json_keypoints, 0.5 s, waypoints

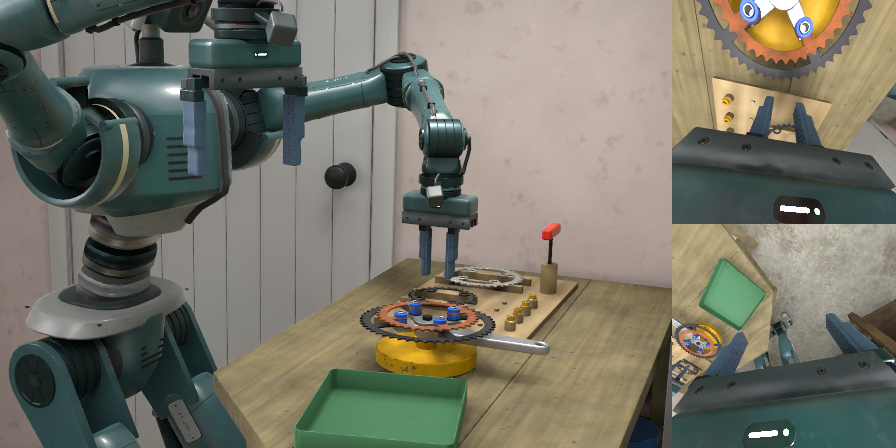R 436 -400 1205, 0 1 -100, -39 -92 0, 110. L 451 169 964, 0 0 -100, -100 0 0, 29. Base. Camera 945 -1261 1339, -42 89 -20, 90 43 1
{"right": {"points": [436.5, -400.8, 1325.0, 461.0, -340.2, 1205.2, 410.8, -460.1, 1204.8]}, "left": {"points": [451.3, 168.6, 1083.6, 426.4, 169.2, 963.7, 475.3, 169.3, 963.5]}, "base": [0.0, 0.0, 0.000]}

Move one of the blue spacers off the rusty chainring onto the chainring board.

{"right": {"points": [436.3, -400.7, 1325.7, 460.9, -340.0, 1205.9, 410.7, -459.9, 1205.4]}, "left": {"points": [507.4, 81.4, 1080.8, 483.1, 81.6, 960.8, 532.0, 81.7, 960.9]}}
